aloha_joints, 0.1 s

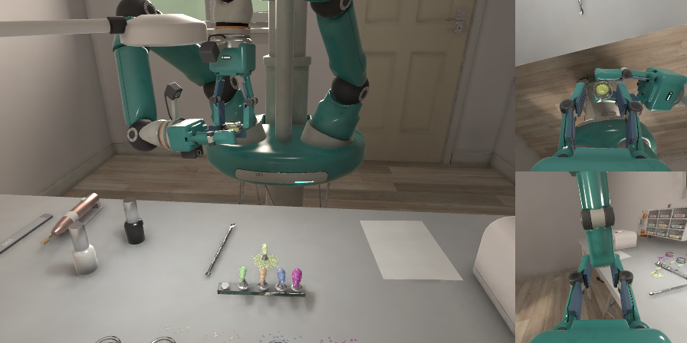R joints 15 39 115 90 78 20, 523 -75 120, 34 93 14, 94 -35 0, 28. L joints -38 48 58 -19 82 -155, 523 -73 150, 9 -1 -100, -26 -97 -1, 46. Torso joints 353. Camera 1162 48 331, -91 -11 -41, -11 99 -2
[-0.657, 0.841, 1.006, -0.326, 1.439, -2.698, 0.48, 0.256, 0.675, 2.007, 1.576, 1.363, 0.346, 0.29, 0.353]

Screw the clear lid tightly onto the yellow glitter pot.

[-0.696, 0.741, 1.212, -0.440, 1.247, -2.414, 0.48, 0.256, 0.676, 2.007, 1.577, 1.362, 0.345, 0.00, 0.353]
